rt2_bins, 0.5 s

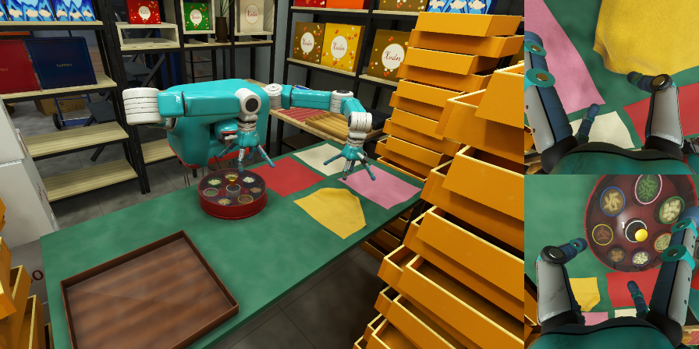R 398 -101 181, -1 0 -100, -63 77 0, 83, tips 0 -51 123, 95 0 110, 0 45 123, -93 0 112. L 544 282 91, 0 1 -100, 36 -93 -1, 60, tips 0 37 123, 96 0 109, 0 -37 123, -96 0 108. Base. Camera 1097 -560 648, -68 52 -52, 59 81 4

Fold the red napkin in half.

0 129 149 121 128 128 196 127 128 135 128 128 128 128 128 125 128 128 128 128 114 128 128 128 128 195 132 128 128 128 128 128 128 128 128 128 128 128 128 128 128 128
